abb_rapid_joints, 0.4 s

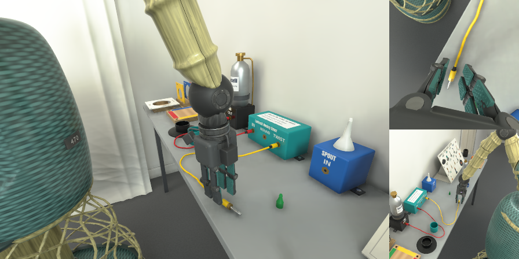R joints 150 -7 16 128 -7 -18 75, 567 -64 44, 6 2 -100, 78 63 5, 33. Torso joints 493. Camera 540 -441 365, -6 92 -39, 100 3 -7
MoveAbsJ [149.9,-7.0,16.3,127.8,-7.1,-18.2,75.2], vmax, fine, tool0;
g_MoveTo 32.5;
Set_torso [493.1];

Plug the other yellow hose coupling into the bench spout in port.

MoveAbsJ [146.0,-7.8,15.8,125.6,-7.3,-19.4,75.2], vmax, fine, tool0;
g_MoveTo 0.0;
